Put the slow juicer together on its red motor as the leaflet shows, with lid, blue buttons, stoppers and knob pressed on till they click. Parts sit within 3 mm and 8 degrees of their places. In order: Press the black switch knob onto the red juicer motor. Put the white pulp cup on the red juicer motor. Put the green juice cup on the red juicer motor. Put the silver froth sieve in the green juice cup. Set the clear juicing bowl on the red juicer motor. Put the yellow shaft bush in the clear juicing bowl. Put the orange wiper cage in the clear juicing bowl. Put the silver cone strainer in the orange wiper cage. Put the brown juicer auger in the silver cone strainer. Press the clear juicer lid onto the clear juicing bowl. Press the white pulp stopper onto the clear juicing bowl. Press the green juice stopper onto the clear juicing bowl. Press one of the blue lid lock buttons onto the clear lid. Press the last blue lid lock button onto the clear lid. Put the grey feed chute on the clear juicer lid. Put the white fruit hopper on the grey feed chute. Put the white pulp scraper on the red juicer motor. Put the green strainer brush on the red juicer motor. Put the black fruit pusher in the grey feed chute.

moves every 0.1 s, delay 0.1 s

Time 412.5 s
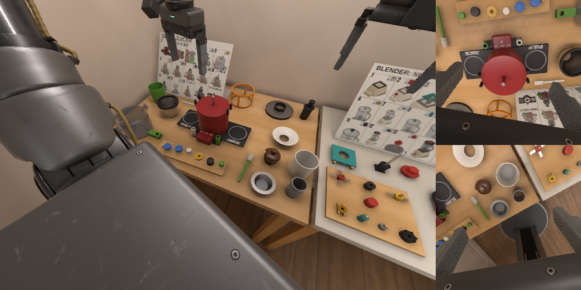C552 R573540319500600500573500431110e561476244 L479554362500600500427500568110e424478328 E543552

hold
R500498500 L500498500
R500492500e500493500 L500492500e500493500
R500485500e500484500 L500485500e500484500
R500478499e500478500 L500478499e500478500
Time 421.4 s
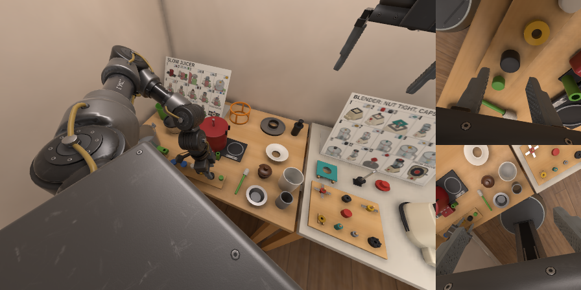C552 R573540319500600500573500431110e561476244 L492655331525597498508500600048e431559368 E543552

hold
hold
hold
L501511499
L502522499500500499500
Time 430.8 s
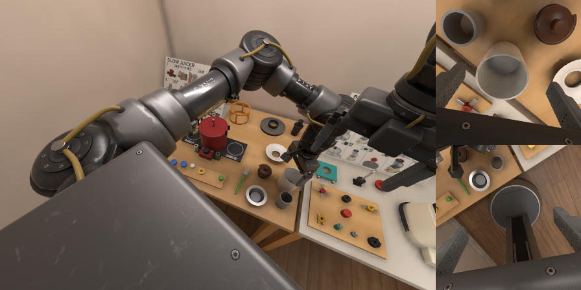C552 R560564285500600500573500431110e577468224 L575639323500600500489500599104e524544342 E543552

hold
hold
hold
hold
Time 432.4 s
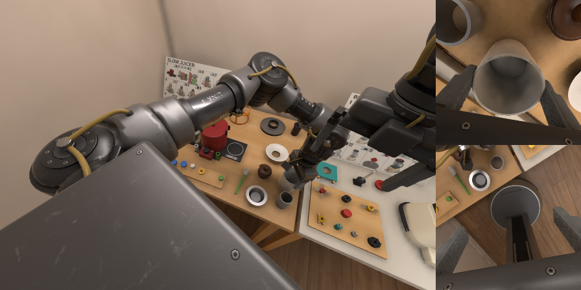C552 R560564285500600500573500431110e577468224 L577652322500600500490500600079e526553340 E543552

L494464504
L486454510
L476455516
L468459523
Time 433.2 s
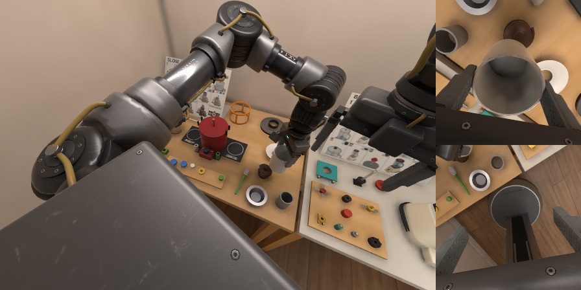C552 R560564285500600500573500431110e577468224 L558624336500600501490499600079e503530356 E543552

L456476529
L456477529500500501500e455474511
L455478530e454473508
L456480529501500501500e454480507
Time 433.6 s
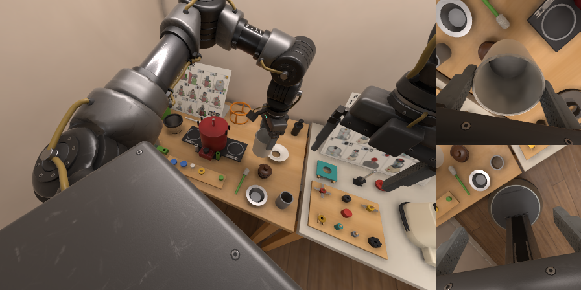C552 R560564285500600500573500431110e577468224 L540613348499600501490499600079e483520361 E543552

L455482529e451489508
L454483530501500501500e451492506
L453485531e451494504
L452487530e452498502
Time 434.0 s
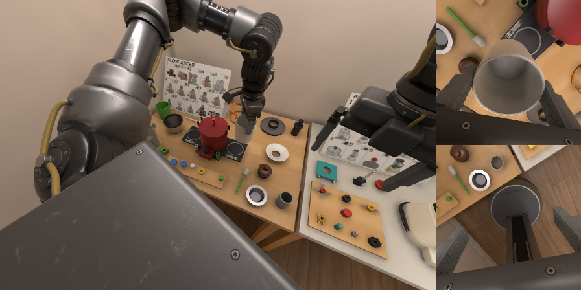C552 R560564285500600500573500431110e577468224 L522606360499600502490498600079e463516364 E543552

L453489529500500502500e454499500
L452491530501500502500e456501498
L452493530e458502497
L452496530501500501500e460498494
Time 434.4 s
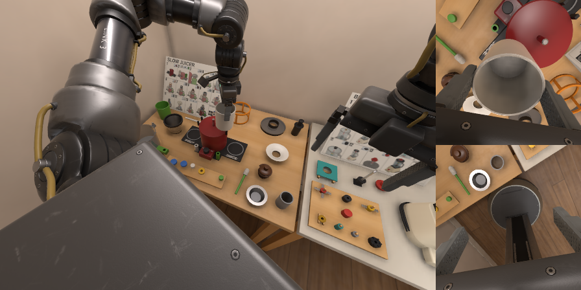C552 R560563285500600500573500431110e577468224 L502602372497600502491498600079e444517364 E543552

L452498530501500501500e462498492
L452502530
L453506529
L454514529
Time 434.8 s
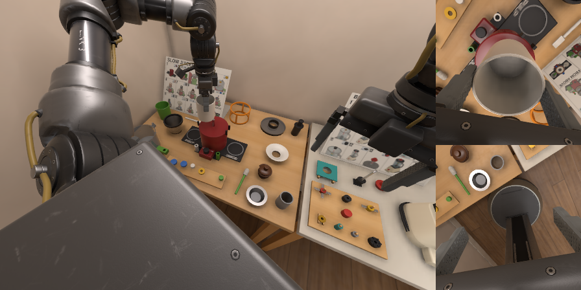C552 R560564285500600500573500431110e577468224 L483602385497600502491497600079e428519361 E543552

L459523527
L468536522500500500500
L479546515500500499500
L491552508499500499500e496531506
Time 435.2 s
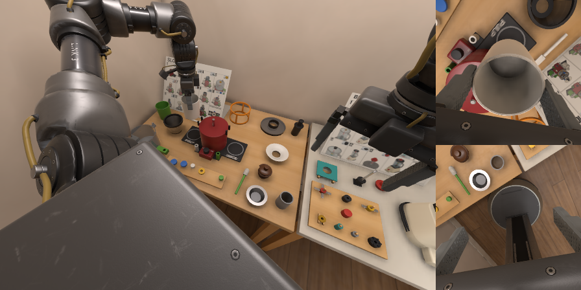C552 R560564285500600500573500431110e578468224 L467614395497600502491498600079e421529362 E543552

L499554504499500498500e500533507
L503551501e503533507
L504545499e505531506
L504534498500500499500e504524504
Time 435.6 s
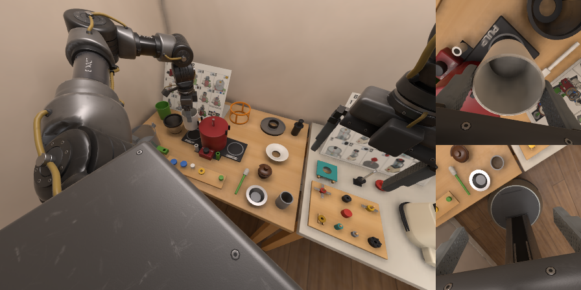C552 R560564285500600500573500431110e577468224 L466635396499600500491500600079e422542364 E543552

L503523499
L502512500
hold
L501500499
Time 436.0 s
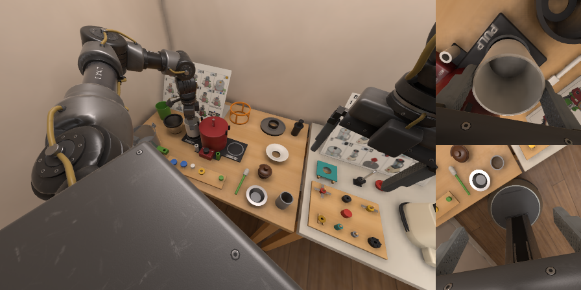C552 R560564285500600500573500431110e577468224 L467644396499600500491500600079e423546365 E543552

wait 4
L501499500
hold
hold
hold
L500502499
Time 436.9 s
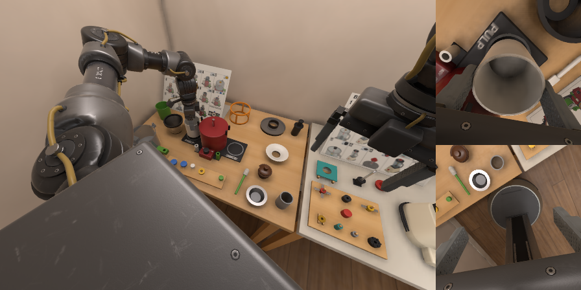C552 R560564285500600500573500431110e577468224 L467644396499600500491500600079e423546365 E543552

L500505499500500499500
L500507499
L500507500
L500507500
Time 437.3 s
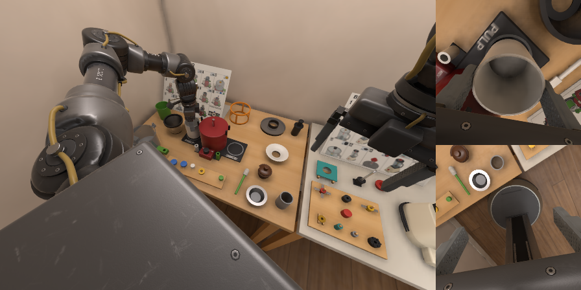C552 R560564285500600500573500431110e577468224 L467646396500600500491500600079e423548365 E543552

L500507500
hold
hold
hold
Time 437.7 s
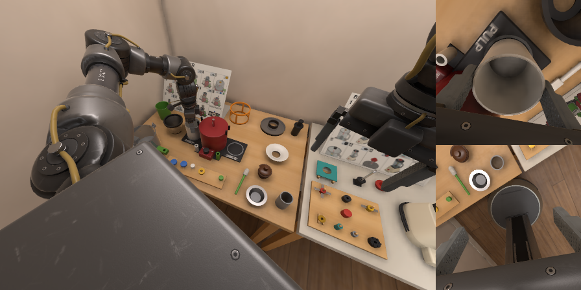C552 R560564285500600500573500431110e577468224 L467648396500600500491500600079e423548366 E543552

L500500499500499500514
hold
L500500500500500500500
L500500500
hold
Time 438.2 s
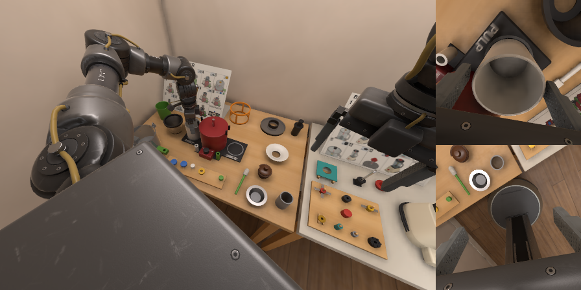C552 R560564285500600500573500431110e577468224 L467648396500600500490500600093e423548365 E543552

hold
L500481500
L498463501500501500500
L489456509500504502500
L477462517500509504511
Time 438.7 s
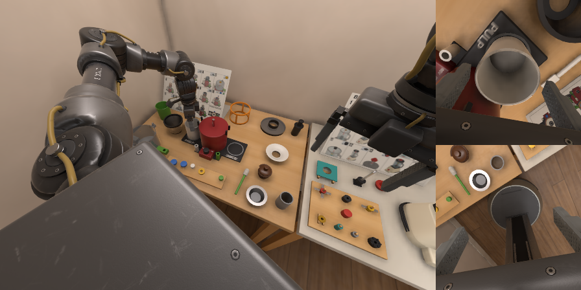C552 R560564285500600500573500431110e577468224 L466639396500600500492500600093e420544364 E543552

L466479528500513505500
L459497535500516506500
L455507538500518508500
L453509538501519508500
